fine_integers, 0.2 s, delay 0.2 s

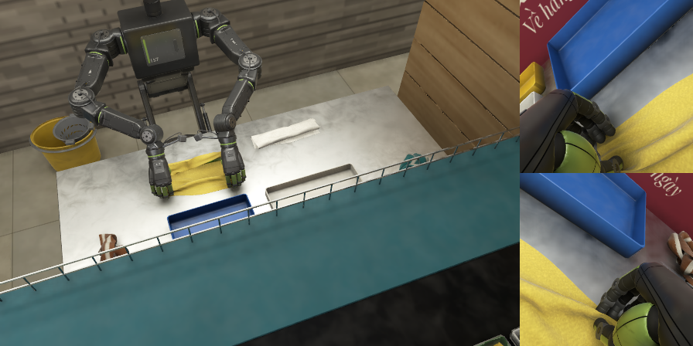R 652 -137 872, 2 1 -100, 99 -12 2, 4, tips 16 40 121, 21 57 123, 4 60 123, -13 59 122, -28 61 109. L 686 87 875, 1 0 -100, -99 12 -1, 24, tips 15 -28 124, 21 -67 125, 4 -66 125, -13 -66 122, -28 -68 109. Base. Camera 1706 -130 2164, -61 20 -77, 34 94 -2
65218,-13684,87246,23413,20839,361,364,1607,4005,12139,2084,5694,12319,404,6044,12319,-1287,5885,12174,-2799,6063,10906,68613,8654,87465,-20781,23439,-152,2378,1497,-2775,12394,2123,-6685,12521,399,-6621,12518,-1262,-6605,12155,-2765,-6804,10907,0,0,0

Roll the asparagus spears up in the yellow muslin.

65182,-13633,86721,23436,20873,280,1283,1492,3338,12352,2084,6094,12519,404,6244,12519,-1287,5729,12174,-2794,5930,10906,68489,8694,86884,-20798,23462,-41,660,1594,-4210,12033,2039,-5980,12349,397,-6249,12339,-1262,-6105,12155,-2765,-6304,10907,2,4,-2
